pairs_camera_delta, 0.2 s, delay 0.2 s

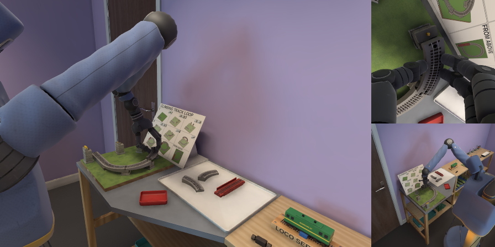R -176 136 1180, 37 89 26, 93 -35 -10, 21, tips 0 -21 175, 15 23 177, -15 22 178. Camera 566, 2 -96 -29

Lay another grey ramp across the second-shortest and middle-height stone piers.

position x=-1 y=+9 z=+3 rotation rx=-0.3 ry=-0.1 rz=+0.3 grip=-15 thumb thumb_x=+0 thumb_y=+24 thumb_z=-10 index index_x=+0 index_y=-26 index_z=-11 middle middle_x=+0 middle_y=-25 middle_z=-11
